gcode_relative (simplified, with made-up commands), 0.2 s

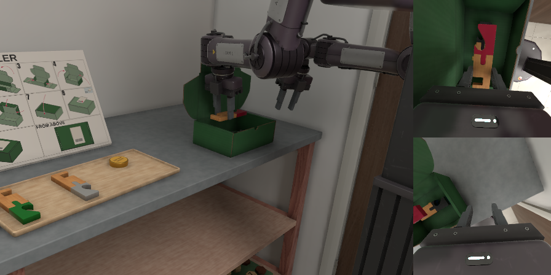R 443 -234 115, 24 0 -97, -26 -96 -6, 44. L 474 18 108, 3 -18 -98, -98 -18 0, 40. Base. Camera -387 810 422, 72 -61 -32, -62 -78 8

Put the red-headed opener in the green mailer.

T1 G91 G1 X0.0 Y-0.4 Z-0.1 A0.1 B0.0 C0.0 S43.8
T2 G91 G1 X5.8 Y-21.0 Z-5.1 A-0.1 B0.1 C-0.5 S30.1
